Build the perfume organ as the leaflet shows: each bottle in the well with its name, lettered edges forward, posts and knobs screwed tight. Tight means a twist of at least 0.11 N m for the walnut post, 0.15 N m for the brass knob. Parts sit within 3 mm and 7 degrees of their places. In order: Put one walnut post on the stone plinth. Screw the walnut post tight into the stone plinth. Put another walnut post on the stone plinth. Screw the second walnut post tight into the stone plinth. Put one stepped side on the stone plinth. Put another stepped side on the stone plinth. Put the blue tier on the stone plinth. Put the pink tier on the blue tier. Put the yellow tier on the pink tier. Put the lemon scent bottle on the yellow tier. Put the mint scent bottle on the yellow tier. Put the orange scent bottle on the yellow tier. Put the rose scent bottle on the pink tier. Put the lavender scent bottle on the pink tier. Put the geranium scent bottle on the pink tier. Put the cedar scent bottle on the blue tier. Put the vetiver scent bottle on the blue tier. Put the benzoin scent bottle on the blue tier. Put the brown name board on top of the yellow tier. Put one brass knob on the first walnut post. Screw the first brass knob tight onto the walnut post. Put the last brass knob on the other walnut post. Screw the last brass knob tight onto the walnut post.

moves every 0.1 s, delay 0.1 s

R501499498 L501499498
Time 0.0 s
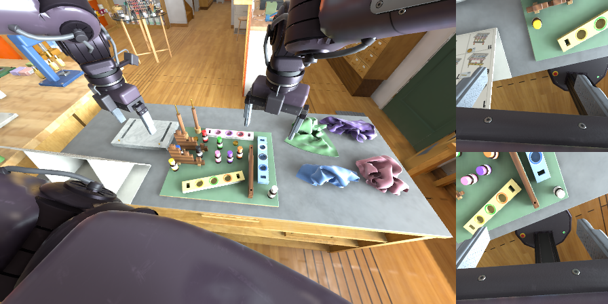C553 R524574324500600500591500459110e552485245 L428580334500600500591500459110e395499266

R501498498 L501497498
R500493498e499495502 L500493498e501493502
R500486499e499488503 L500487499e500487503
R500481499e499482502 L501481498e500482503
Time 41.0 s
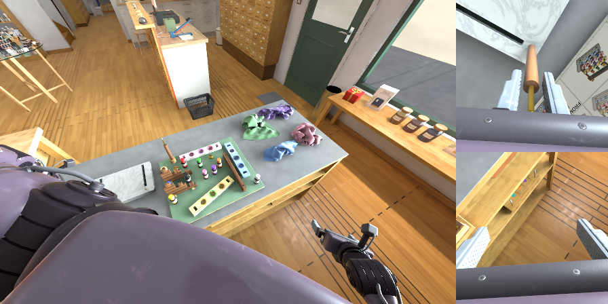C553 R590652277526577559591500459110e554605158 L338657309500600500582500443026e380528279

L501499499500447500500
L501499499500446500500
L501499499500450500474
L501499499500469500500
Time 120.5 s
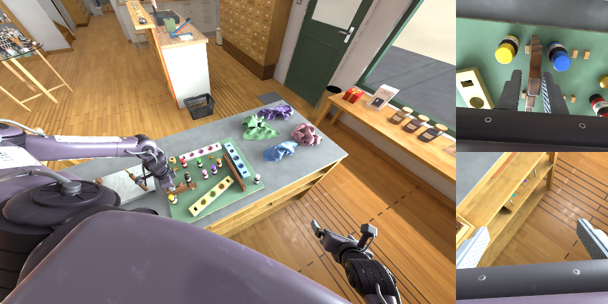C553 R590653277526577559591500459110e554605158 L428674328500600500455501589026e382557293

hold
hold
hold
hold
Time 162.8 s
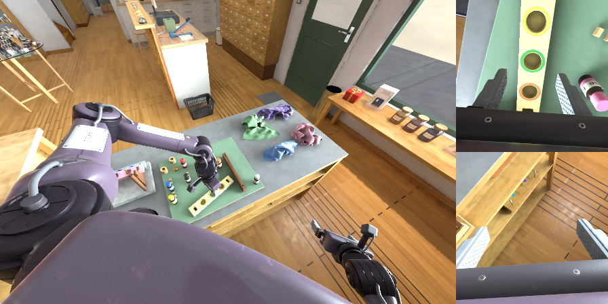C553 R590653277526577559591500459110e553604157 L476677326500600500431500572061e413567322

L501522500
L500526500
L500526499
L500523499
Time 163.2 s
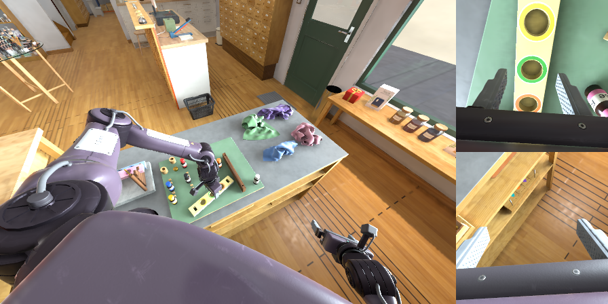C553 R590653277526577559591500459110e553604157 L476688326499600500431500572061e417572322

L500518499
L500512499
L500506499
hold
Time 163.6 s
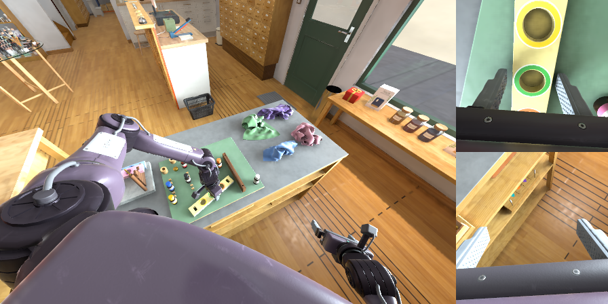C553 R590653277526577559591500459110e553604157 L476695326500600500431500572061e420576322

hold
L500499500500500500460
L500499500500500500460
L500499499500500500460
hold
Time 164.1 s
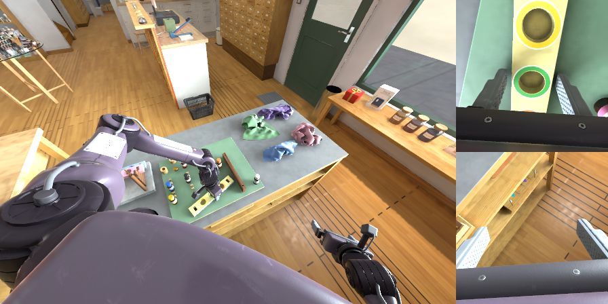C553 R590653277526577559591500459110e553604157 L476695327500600500431500572061e420577322

L500499499501500500460
L500499499501500500460
L500499499500500499490
L500500499500500499490
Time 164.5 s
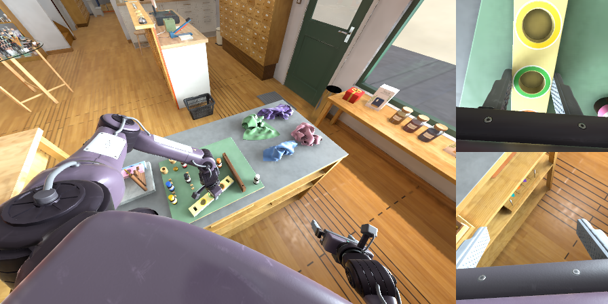C553 R590653277526577559591500459110e553604157 L476695326499600500431499572046e420577322

L500500499500500500490
hold
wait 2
L499499500
hold
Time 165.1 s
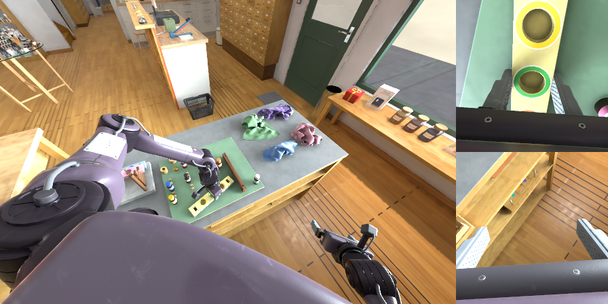C553 R590653277526577559591500459110e553604157 L476695326500600500431500572046e420577322

hold
L500499499
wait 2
L500488499
L499475499501499500500e492485502
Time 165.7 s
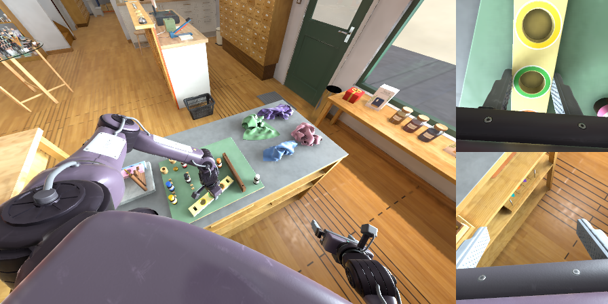C553 R590653277526577559591500459110e553604157 L476695326500600500431500572046e420576322

L494463500500496500500
L489456501500492500500
L479457504500484500500
L470462506500478500500
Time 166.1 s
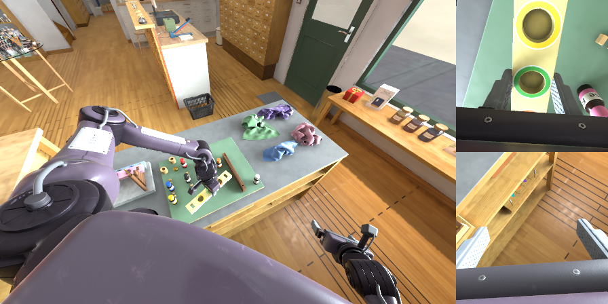C553 R590653277526577559591500459110e553604157 L473680327500600501426500567046e412568321

L465471507499475500500
L462479509499473500500
L461484510500472500500
L461486511500472500500
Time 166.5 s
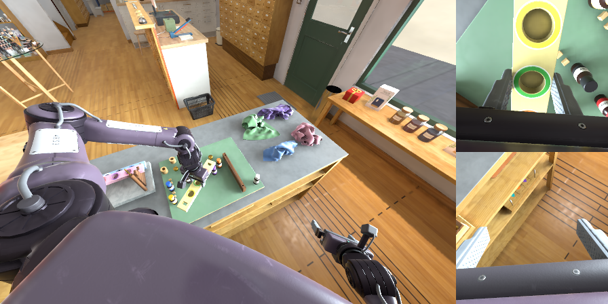C553 R590652277526577559591500459110e554604157 L459667330500600500406500535046e397561312

L460488511500472500500
L459490511500472500500
L459491511500473500500
L459492511500473500500
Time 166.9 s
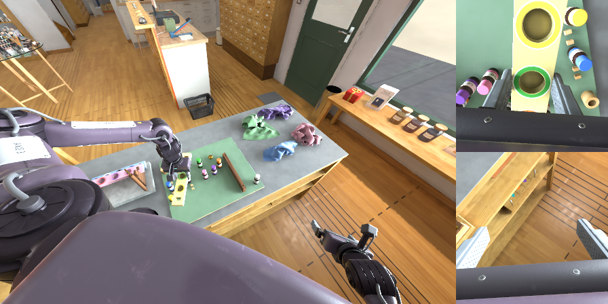C553 R590652277526577559591500459110e554604157 L441662336501600500400501492046e387557300

L458492512500472501500
L458493511500472501500
L459493510500473500500
L458493510500473500500
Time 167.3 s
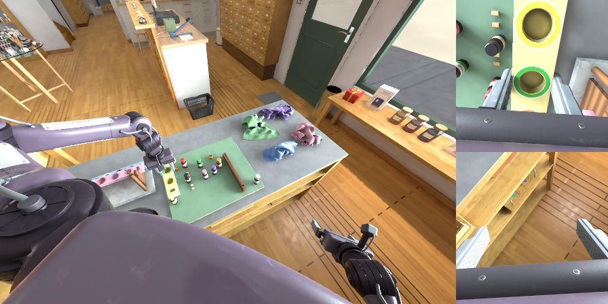C553 R590652277526577559591500459110e554604157 L422659341500600500413500451046e381554291

L458494509500473500500
L458494508500473500500
L458494507500472501500
L458495506500472501500
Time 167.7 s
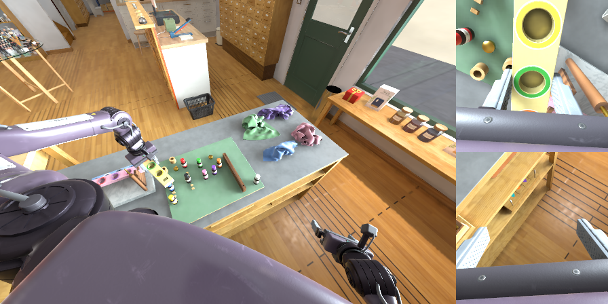C553 R590652277526577559591500459110e554604157 L403657346501600500441501419046e379552286

Re499501501 L459496503500473500500e497502492
L458497499501473500500
L459498493501472500500
L459501486500472500500
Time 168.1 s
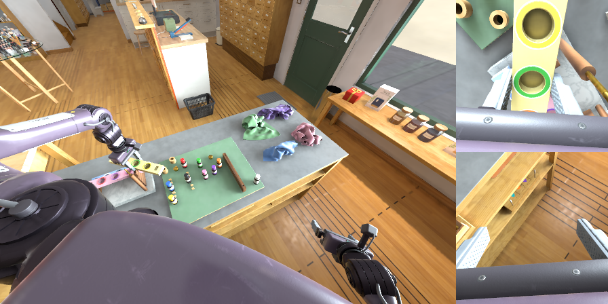C553 R590653277526577559591500459110e554605157 L384656348501600500480501402046e377552282

L460503480500473500500
L461504475500474500500
L467505475500478500500
L474505477500483501500
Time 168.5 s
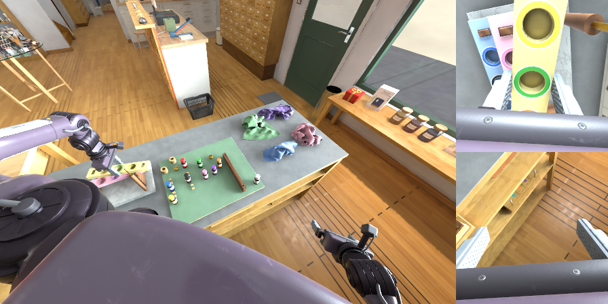C553 R590652277526577559591500459110e554605157 L366657340501600501523500403046e375550276

L483504481500488501500
L489502486500492500500
L495500492500496500500e499504495
Le499504497
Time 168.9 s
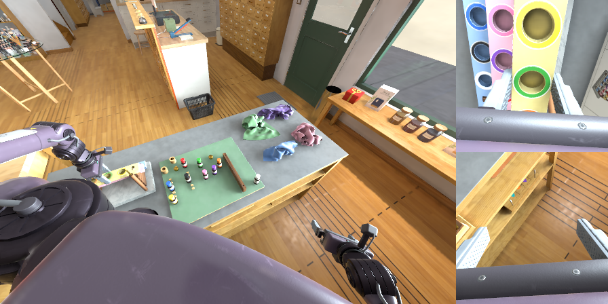C553 R590653277526577559591500459110e554605158 L358660332501600501542500409046e375549271

L501499499500500500500
L501499499
hold
L502500498
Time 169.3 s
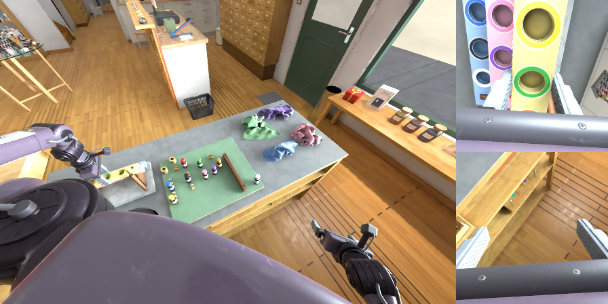C553 R590653277526577559591500459110e554605158 L357660332501600501543500410046e374551271

L502502496
L502503496
L501503498
L501503499
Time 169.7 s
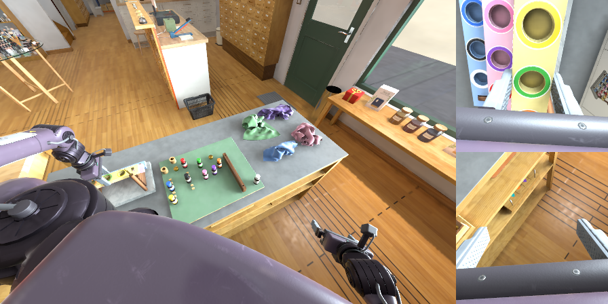C553 R590653277526577559591500459110e554605158 L358661331501600500543500410046e374551271

L501504499
L501504499
L501504499
L501504499
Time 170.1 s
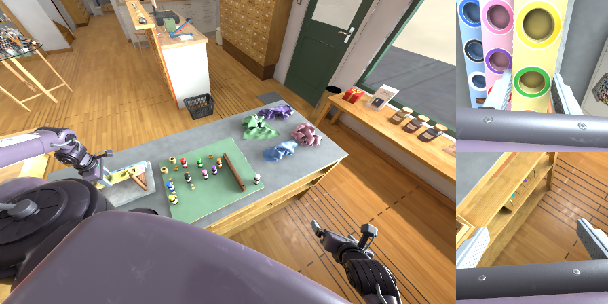C553 R590653277526577559591500459110e554605158 L358664331501600501543500410046e375551272

L501504499
L500504499500500500500
L500503499
L501503499
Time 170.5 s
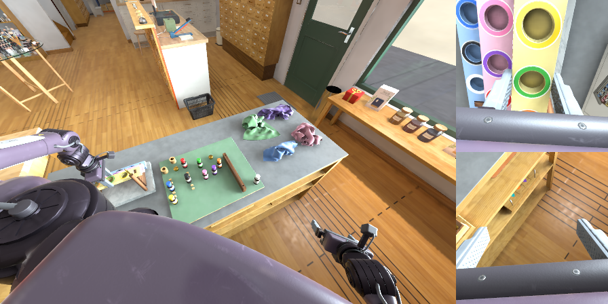C553 R590653277526577559591500459110e554605158 L358666331501600500543500410046e375551274

L501504498
hold
L500499499
hold
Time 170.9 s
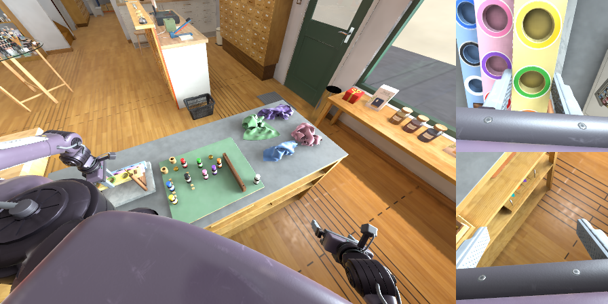C553 R590653277526577559591500459110e554605158 L358668331500600500543500410046e375552275

hold
hold
L501499499
hold
hold
L501499498500500500512
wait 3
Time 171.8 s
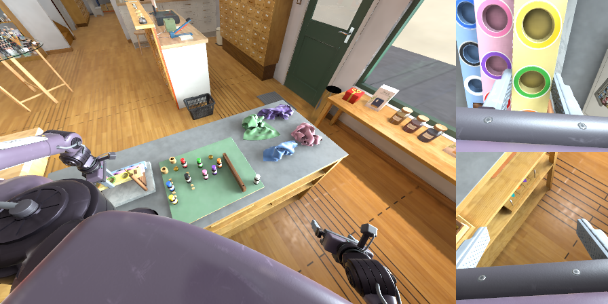C553 R590653277526577559591500459110e554605158 L358668331500600500543500410050e375552275

hold
L500491499
L500481499500500500478
L504477496
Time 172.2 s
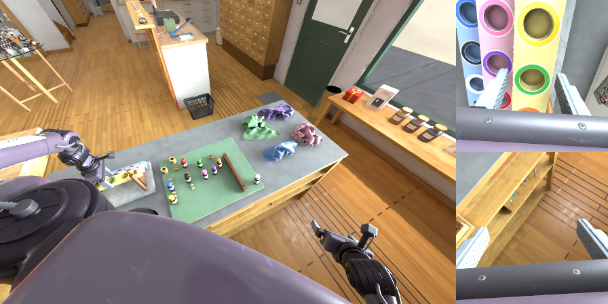C553 R590653277526577559591500459110e554605158 L358665331500600500543500410058e375551274

L510477492
L519482486
L530488480
L538493477e498498474
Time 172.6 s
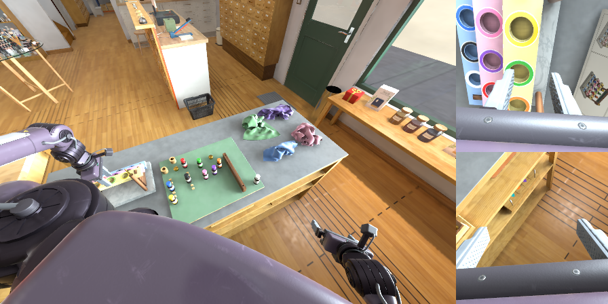C553 R590653277526577559591500459110e554605158 L364657327500600500543500410037e374549266

L542496476e499500475
L544499477
L546500479
L547503484
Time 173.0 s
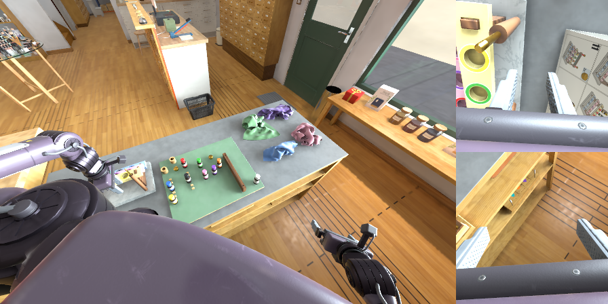C553 R590653277526577559591500459110e554605158 L382655317500600500543500410036e373548255

L548506489e500505506
Re500500500 L549509495
L548511500e500508526
L547513503
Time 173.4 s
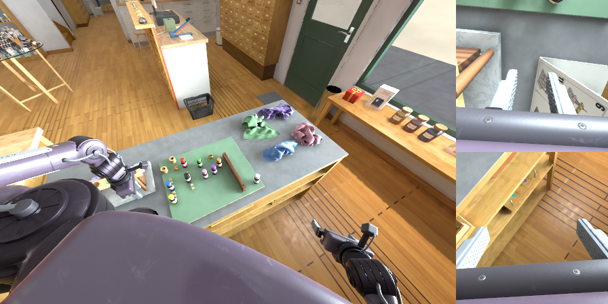C553 R590652278526576559591500459110e554605158 L404659314500600500543500410036e373549258

L545515504
L540515503
L533513503
L524510502
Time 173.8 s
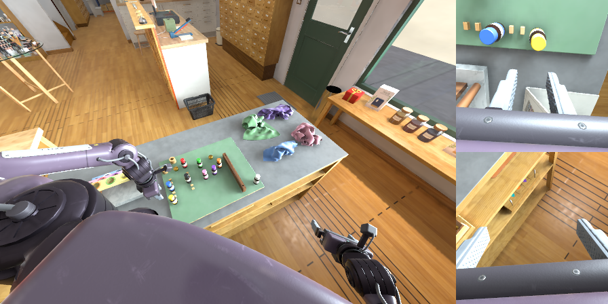C553 R590653277526577559591500459110e554605158 L422666315500600500543500410036e375552275

L517507500
L510504499
hold
hold
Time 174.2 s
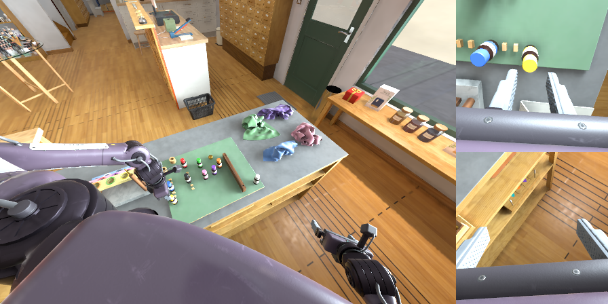C553 R590653277526577559591500459110e553605158 L428669316500600500543500410036e378554285

L500507501
L499516503501501500500
L499521502
L500522500
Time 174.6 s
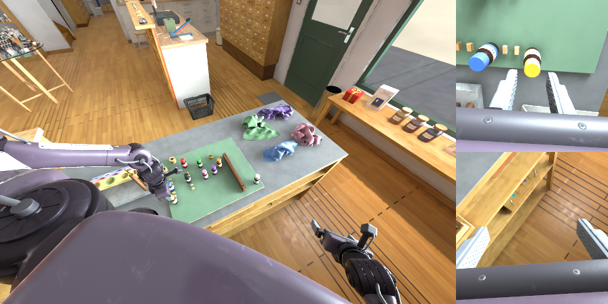C553 R590653277526577559591500459110e554605158 L428674317500600500543500409036e379554288

L501518499
L501512498
L500506498
hold
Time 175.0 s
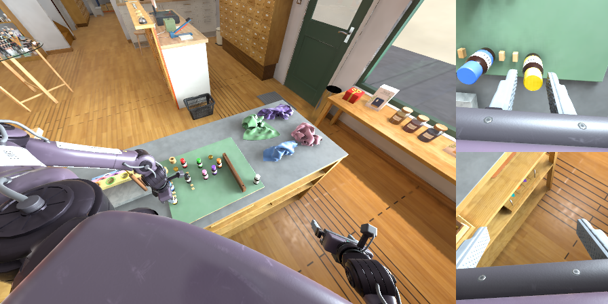C553 R590653277526577559591500459110e554605157 L428681317500600501542500409036e382556293

hold
L501499499500500500464
hold
hold
hold
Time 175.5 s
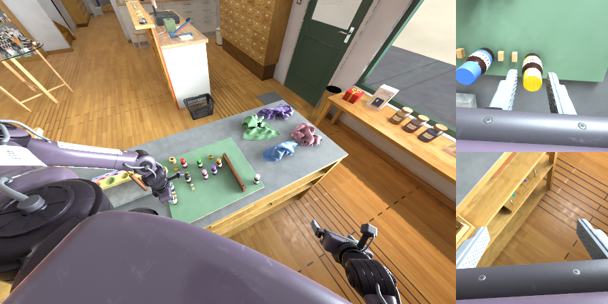C553 R590653277526577559591500459110e554605158 L428681317500600501542500409036e383556294

L500499499
hold
hold
hold
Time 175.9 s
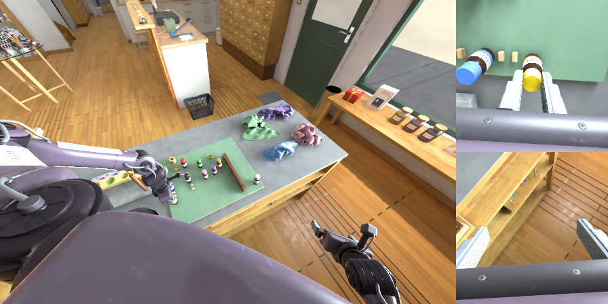C553 R590653277526577559591500459110e554605158 L428681317500600501542500409022e382556294

L500488499
L497476499
L488469498
L477467497
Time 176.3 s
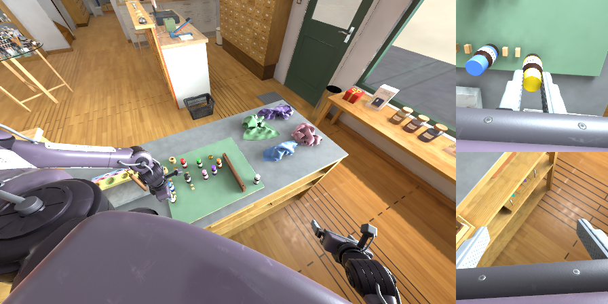C553 R590653277526577559591500459110e553605157 L427675317500600501542500409022e380555289

L467469498
L459473498
L456475499
L455475500
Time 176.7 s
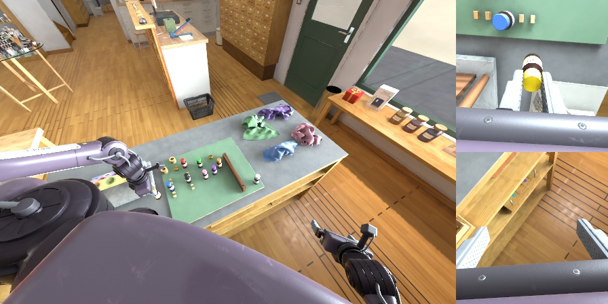C553 R590653277526577559591500459110e554605158 L411662317501600501542500409022e374550271

L455475501
L456476503
L457475507
L459475513
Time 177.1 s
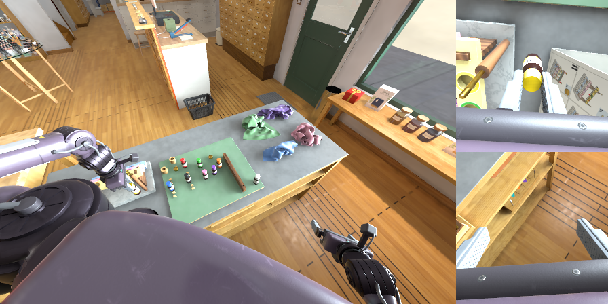C553 R590653277526577559591500459110e554605158 L391651318501600500542500409022e373546257

L466479521e500501508
L472485527e500504518
L479494530500499501500e501504526
L484502528e501507526
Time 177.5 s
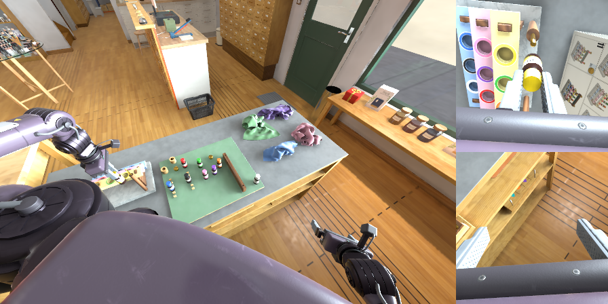C553 R590652277526577559591500459110e554604158 L376643329501600500543500410022e373545259

L490505521
L494505513
L497503505
hold
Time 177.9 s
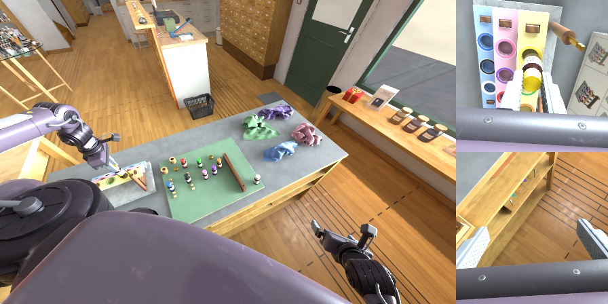C553 R590653277526577559591500459110e554605157 L372646337500600500543500410022e374548268

hold
hold
hold
L501501499
L501503499
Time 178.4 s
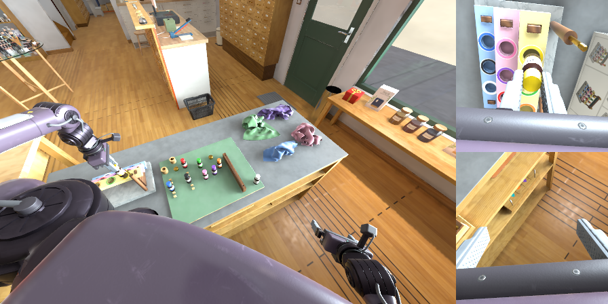C553 R590653277526577559591500459110e554605158 L372646337500600500543500410022e374548269

L501504500501500499500
L501504500
L500504499
L500504498
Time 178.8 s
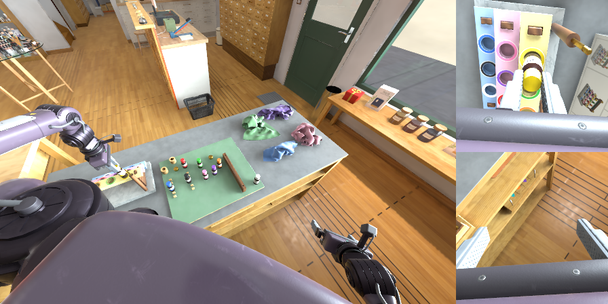C553 R590653277526577559591500459110e554605158 L372648338501600501543501410022e374548270

L501504499
L502504499
L501504499
L500504498
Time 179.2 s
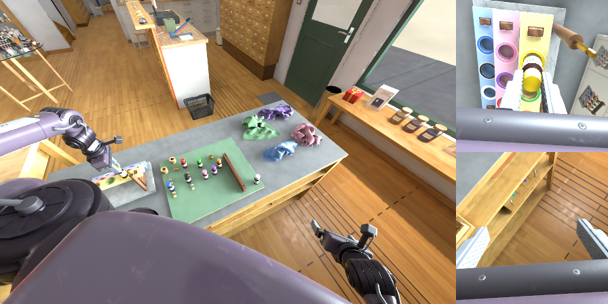C553 R590653277526577559591500459110e554605158 L372650338501600501543501410022e374548271

L500504498
L501504499
hold
L501499499
